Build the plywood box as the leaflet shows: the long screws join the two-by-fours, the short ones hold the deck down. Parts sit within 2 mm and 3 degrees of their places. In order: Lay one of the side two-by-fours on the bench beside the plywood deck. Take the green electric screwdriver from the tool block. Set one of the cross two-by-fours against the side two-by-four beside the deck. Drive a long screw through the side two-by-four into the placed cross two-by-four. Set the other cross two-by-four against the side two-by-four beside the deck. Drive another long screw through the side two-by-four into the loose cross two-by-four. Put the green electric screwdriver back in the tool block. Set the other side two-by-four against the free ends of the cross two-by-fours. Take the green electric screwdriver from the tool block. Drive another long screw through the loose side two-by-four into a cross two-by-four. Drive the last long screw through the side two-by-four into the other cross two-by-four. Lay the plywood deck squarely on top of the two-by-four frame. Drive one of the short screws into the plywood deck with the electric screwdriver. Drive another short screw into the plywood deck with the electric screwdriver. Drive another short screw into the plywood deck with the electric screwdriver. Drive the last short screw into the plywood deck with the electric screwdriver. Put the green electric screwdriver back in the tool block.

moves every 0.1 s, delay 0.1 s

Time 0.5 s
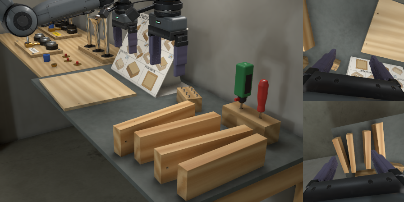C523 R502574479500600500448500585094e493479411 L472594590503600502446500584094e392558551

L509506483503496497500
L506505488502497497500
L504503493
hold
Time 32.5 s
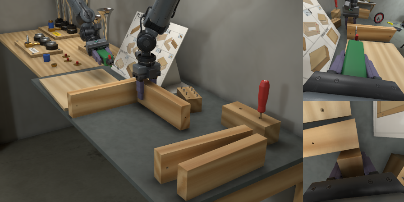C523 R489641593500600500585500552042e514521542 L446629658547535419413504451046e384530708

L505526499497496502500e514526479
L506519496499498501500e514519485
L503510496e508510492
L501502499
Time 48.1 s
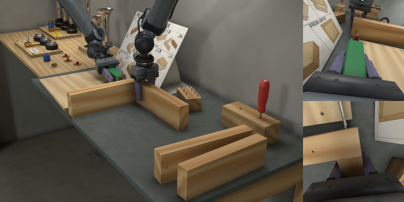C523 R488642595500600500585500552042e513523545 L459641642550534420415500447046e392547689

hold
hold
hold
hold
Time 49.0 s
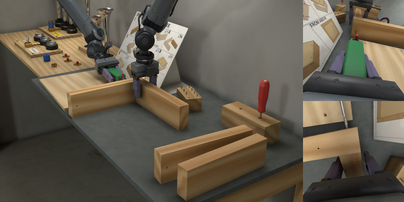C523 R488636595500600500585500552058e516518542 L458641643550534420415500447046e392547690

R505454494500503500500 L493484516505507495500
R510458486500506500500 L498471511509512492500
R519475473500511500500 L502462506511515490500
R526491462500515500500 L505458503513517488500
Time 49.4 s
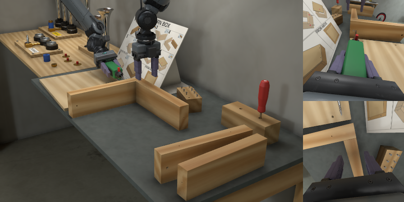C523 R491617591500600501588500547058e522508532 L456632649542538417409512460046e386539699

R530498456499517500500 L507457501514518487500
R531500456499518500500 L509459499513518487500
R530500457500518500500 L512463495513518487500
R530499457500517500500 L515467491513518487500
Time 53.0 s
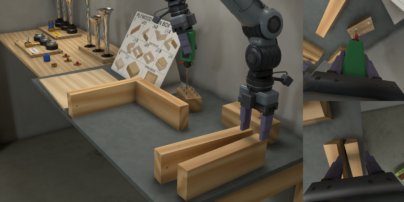C523 R562626485500600500555500416048e510502485 L529595585530594485544500590046e481518664

R501536500 L500506500
R500533500 L500505500
R500525500 L500504500
R500517500 L500504500
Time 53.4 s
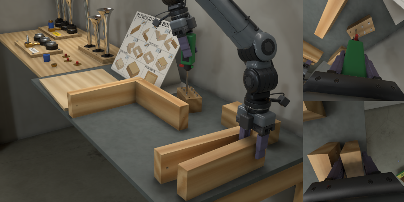C523 R562640485500600501555500416048e510516498 L529597585530594485545500590046e481518664

R500509499 L499504500
L499503500
L499502500
L499500500
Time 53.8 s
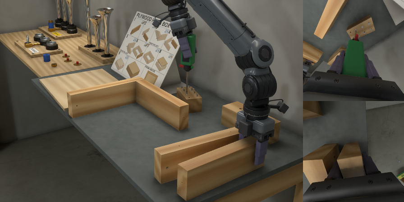C523 R562642485500600500555500416048e509519501 L529597585530594485544500590046e480519664

L499497500
L500494500
L501491500
L500489500
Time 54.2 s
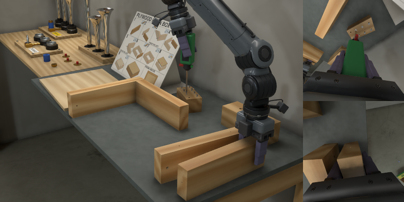C523 R562642485500600500555500416048e509519501 L529595585530594485544500590046e481518664

L500487500e504492500
L500484500
L501481500
L500479500
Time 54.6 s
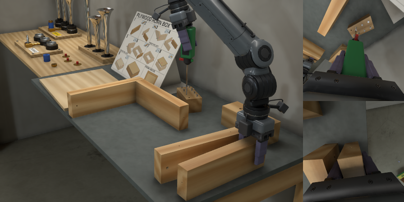C523 R562642485500600500555500416048e509519501 L529589585530594485544500590046e482515665

L500478500
L500479500
L501482500e507488499
L500486500e507487499
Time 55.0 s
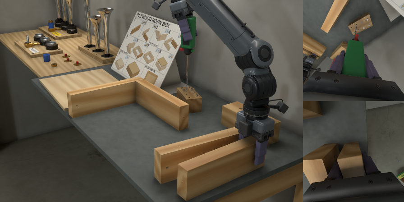C523 R562642485500600500555500416048e509519501 L529580585530594485544500590046e484511665

L500491500e504492499
hold
hold
hold
hold
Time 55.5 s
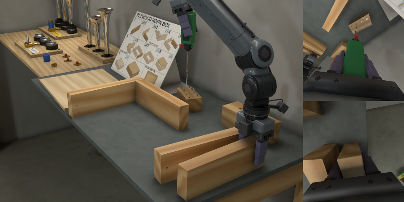C523 R562642485500600500555500416048e509519501 L529578585530594485544500590046e485509665

hold
R500500500500500500460
R500500500500500500460
R500500500500500500460
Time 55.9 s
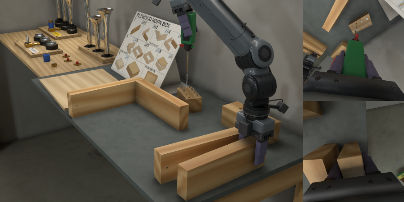C523 R562642485500600500555500416048e509519501 L529578585530594485544500590046e485509665

hold
hold
R500500500500500500490
R500495500500500500490 L495497502501500502500e503494499
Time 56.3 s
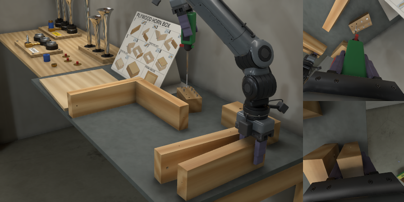C523 R562642485500600500555500416042e509519501 L529578585530594485544500590046e485509665

R500487500500500500490 L486492504502500504500e506486500
R502473498 L475485506503500507500e510476500
R501459498 L463480510505500511500e513466500
R501451500 L456478513506499513500e514456499
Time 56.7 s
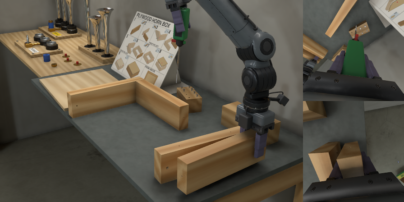C523 R562632485502600501555500416042e510507489 L518572588520597489544501590046e489500666

R500448500 L452479517507498515500e512451500
R492452504499497502500 L450482521506497516500e507457505
R479460511499493502500 L449485524506496518500e503462509
R466472518500489501500 L449491527505494519500e500467513
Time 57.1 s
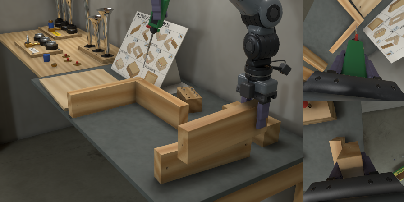C523 R558612488501600500559499419042e505491475 L497565597497600499540502592046e493481668

R458483522500486501500 L450496530504491519500e498470518
R454491524500485502500 L452501533504489519500e495475522
R455494526500485502500e493496492 L456505534503487520500e492483525
R454497525499484501500e488497490 L458510535502486520500e488501533
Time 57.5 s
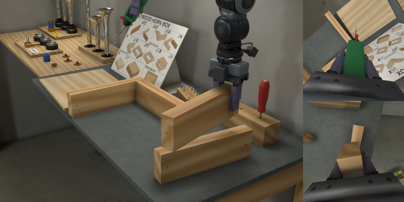C523 R539607498501600501576500435042e496485465 L476565611469595502524506597046e490471677

R454499525499484501500e493499495 L462514536502485519500e484516538
R452505524499485502500e495503497 L463518536502484518500e480523540
R455508525499485501500 L465519536502483518500e475524541
R455511524499485501500 L466519532500482517500
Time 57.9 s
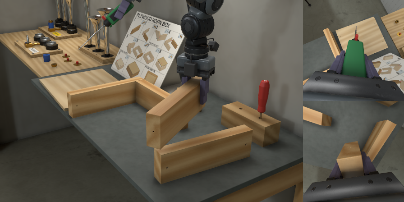C523 R519609510501600501589500455042e492486463 L459573627445583494498506600046e482480695

R456512524498485502500 L466521528500481516500
R455514523498485502500 L466523522499479515500
R455514523498485501500 L466523514498478513500
R455514522498485501500 L468523508497477510500
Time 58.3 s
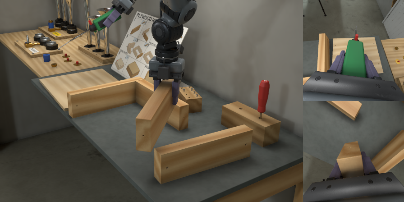C523 R499615521500600500598500478042e495492466 L444583637432568472465503594046e466491711

R456513523499485501500 L470523502497476508500e446528531
R456513524499485501500e504527514 L472523498497475506500e442528528
R455513523499485500500e504530517 L472523495496475505500e443521522
R455513523499485500500e508529522 L474523493496475505500e445517516
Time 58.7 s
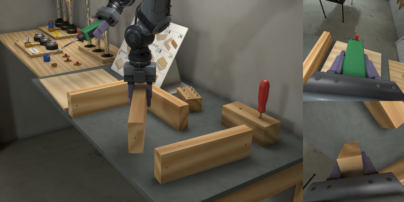C523 R479621532499600501600501502042e498503473 L431593637442560445433502574046e442503723

R456512523498485500500 L476523492496474504500e445514512
R455511523498485500500e500535523 L476523492496474503500
R454509524499485500500e494536523 L476523492495475503500
R454508523499485500500 L476523492495475502500
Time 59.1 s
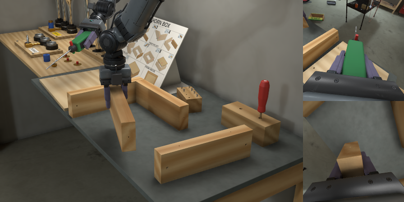C523 R459627543499600500597501526042e498518483 L420604633465552423409501542046e420508727

R455507524499485500500 L477523493495474501500
R458507522498486500500 L478522494494475500500
R464508518498489499500 L480520494494478499500e463513492
R472509515499491499500e490523525 L483518494495480499500e461516489
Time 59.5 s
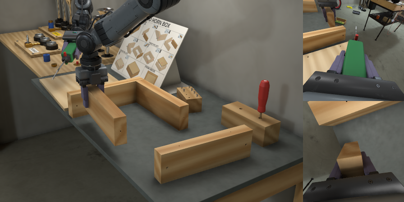C523 R441631553500600500589500546042e496532499 L410614631495546411400502506046e403512726

R480511511499494500500e491517519 L482517495496480499500e460515485
R487513507498496499500e492513514 L483517495496481499500e459516481
R492514505498498499500e493511511 L484517495495481499500e458517476
R495514503e494509508 L484517495495480499500e456517471
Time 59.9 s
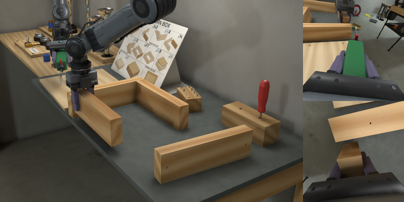C523 R435637558499600500585501552042e494538507 L402622629522540411403502477046e385519718

R497513502e495507506 L482518496495480500500e455517465
R498508501e496505503 L484522495496482500500e462520461
Re497502500 L489526493497485500500e472523460
Re498501498 L497524490498490500500e485522465
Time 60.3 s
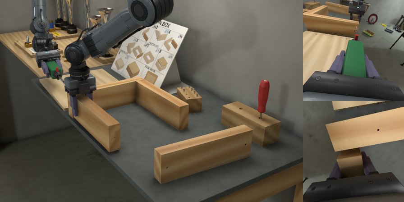C523 R434641559499600500586501552042e493540509 L396632628546534418413501451046e369527701

Re498501498 L501519490e496518476
Re498501497 L503511495e500511487
R500499500499499499500e498501498 L502504499e501504496
Re498501498 L500500500500500500500
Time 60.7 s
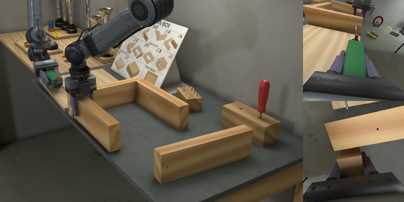C523 R434641559499600500585500552042e493539509 L396638625549534420415500448046e367532695

hold
hold
hold
hold
R499499498498500498500
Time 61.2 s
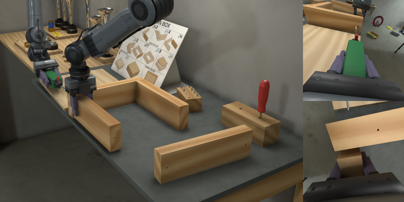C523 R434641559499600500585500553042e493539509 L396638625549534420415500448046e367532695

hold
hold
hold
R500501501
R498502503
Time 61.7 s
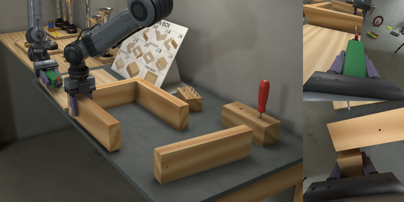C523 R434641559500600500585500553042e492540510 L396638625549534420415500448046e367532695

R498502504
R499502502
R499502501
R499501501
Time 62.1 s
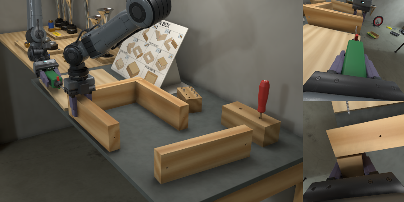C523 R433642560500600500585500553042e491541511 L396638625549534420415500448046e367532695

R499500501
hold
hold
hold
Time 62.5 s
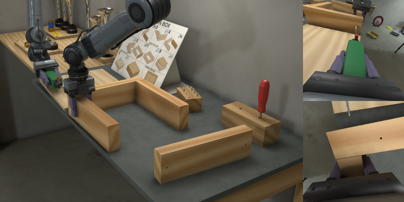C523 R433642561500600500585500553042e491541512 L396638625549534420415500448046e367532695

R500499499
R500498499
hold
hold
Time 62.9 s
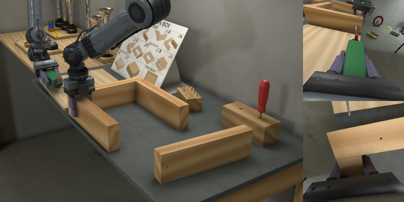C523 R433642561500600500585500553042e491541512 L396638625549534420415500448046e367532695

R500500499
hold
R500500499
hold
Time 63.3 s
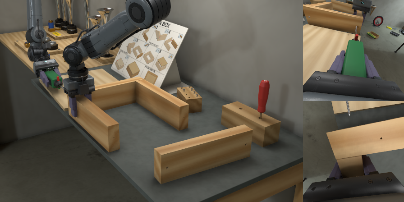C523 R433642561500600500585500553042e491541512 L396638625549534420415500448046e367532695

hold
L497503495
L495505491
L497503490e496505491
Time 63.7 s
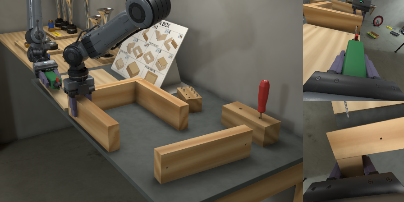C523 R433642561500600500585500552042e491541512 L395639623549534420415500448046e367533693

L501501493e496503493
L503500494e498502495
L504500495e499502496
L503499494e498503496
